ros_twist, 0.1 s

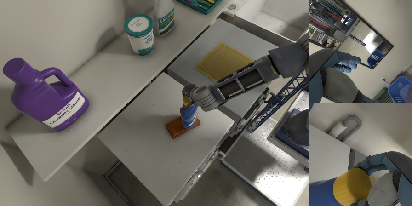R 448 -593 295, 0 0 -100, -49 -87 -1, 34, tips -4 15 101, 23 61 105, 6 62 105, -9 36 47. L 388 -51 776, 0 0 -100, -100 0 0, 81, tips 13 10 103, 18 -89 104, 3 -89 105, -11 -90 102. Camera 798 -367 1087, -26 -37 -89, -68 73 -10

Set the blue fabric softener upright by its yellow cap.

right_twist: {linear: {x: -0.010, y: 0.005, z: 0.004}, angular: {x: 0.00, y: 0.00, z: -0.35}}
right_gripper: {position: 0.021}
right_thumb: {thumb_x: 0.009, thumb_y: 0.003, thumb_z: -0.003}
right_index: {index_x: 0.000, index_y: 0.000, index_z: 0.000}
right_middle: {middle_x: 0.000, middle_y: 0.000, middle_z: 0.000}
right_ring: {ring_x: 0.000, ring_y: 0.000, ring_z: 0.000}
left_twist: {linear: {x: 0.000, y: 0.000, z: 0.000}, angular: {x: 0.00, y: 0.00, z: 0.00}}
left_gripper: {position: 0.081}
left_thumb: {thumb_x: 0.000, thumb_y: 0.000, thumb_z: 0.000}
left_index: {index_x: 0.000, index_y: 0.000, index_z: 0.000}
left_middle: {middle_x: 0.000, middle_y: 0.000, middle_z: 0.000}
left_ring: {ring_x: 0.000, ring_y: 0.000, ring_z: 0.000}
